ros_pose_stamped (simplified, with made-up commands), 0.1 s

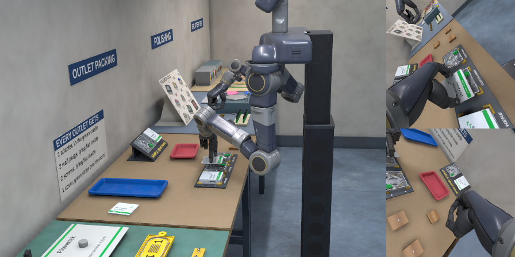R 346 -397 171, 1 0 -100, 87 49 0, 0, tips 17 39 105, 19 51 107, 6 43 69, -10 41 61, -21 40 55. L 311 -24 66, 1 1 -100, -6 100 1, 65, tips 14 -7 125, 24 -86 126, 7 -89 125, -10 -42 56, -22 -42 51. Base. Camera -10 1887 756, 20 -94 -28, -98 -19 -4
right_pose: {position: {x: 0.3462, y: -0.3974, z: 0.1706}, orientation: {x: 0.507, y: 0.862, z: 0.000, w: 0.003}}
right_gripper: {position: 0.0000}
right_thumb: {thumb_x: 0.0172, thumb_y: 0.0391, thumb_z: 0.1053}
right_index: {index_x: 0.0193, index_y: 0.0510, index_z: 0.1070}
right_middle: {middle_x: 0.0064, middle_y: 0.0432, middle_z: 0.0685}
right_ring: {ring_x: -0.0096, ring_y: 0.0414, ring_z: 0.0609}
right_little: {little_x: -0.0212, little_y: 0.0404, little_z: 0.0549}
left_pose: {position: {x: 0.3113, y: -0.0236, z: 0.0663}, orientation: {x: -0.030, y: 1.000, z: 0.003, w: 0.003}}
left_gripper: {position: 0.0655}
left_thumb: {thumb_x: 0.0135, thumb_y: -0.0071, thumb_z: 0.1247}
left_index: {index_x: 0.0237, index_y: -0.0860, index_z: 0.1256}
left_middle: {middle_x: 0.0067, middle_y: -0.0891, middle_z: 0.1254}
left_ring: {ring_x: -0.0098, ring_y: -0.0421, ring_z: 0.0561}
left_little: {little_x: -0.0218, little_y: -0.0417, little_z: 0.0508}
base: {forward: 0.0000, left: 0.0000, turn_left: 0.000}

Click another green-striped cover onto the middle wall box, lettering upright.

right_pose: {position: {x: 0.3463, y: -0.3971, z: 0.1707}, orientation: {x: 0.507, y: 0.862, z: 0.000, w: 0.003}}
right_thumb: {thumb_x: 0.0175, thumb_y: 0.0407, thumb_z: 0.1050}
right_index: {index_x: 0.0193, index_y: 0.0501, index_z: 0.1062}
right_middle: {middle_x: 0.0063, middle_y: 0.0433, middle_z: 0.0685}
right_ring: {ring_x: -0.0097, ring_y: 0.0415, ring_z: 0.0608}
right_little: {little_x: -0.0208, little_y: 0.0404, little_z: 0.0547}
left_pose: {position: {x: 0.2989, y: -0.0357, z: 0.0479}, orientation: {x: -0.008, y: 1.000, z: -0.001, w: -0.002}}
left_gripper: {position: 0.0506}
left_thumb: {thumb_x: 0.0168, thumb_y: -0.0360, thumb_z: 0.1211}
left_index: {index_x: 0.0225, index_y: -0.0728, index_z: 0.1253}
left_middle: {middle_x: 0.0064, middle_y: -0.0747, middle_z: 0.1232}
left_ring: {ring_x: -0.0099, ring_y: -0.0419, ring_z: 0.0563}
left_little: {little_x: -0.0212, little_y: -0.0412, little_z: 0.0516}
base: {forward: 0.0000, left: -0.0001, turn_left: 0.000}
